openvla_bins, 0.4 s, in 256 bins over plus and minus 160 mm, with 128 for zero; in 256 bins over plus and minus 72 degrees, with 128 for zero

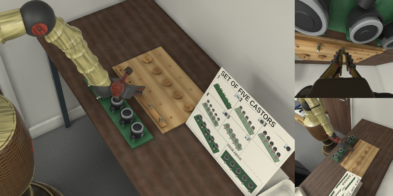R -38 -36 1892, 44 2 90, -78 -48 40, 9. Base. Camera 1491, -1 -64 -77

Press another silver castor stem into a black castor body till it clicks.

120 113 101 149 133 171 0 128 128 128
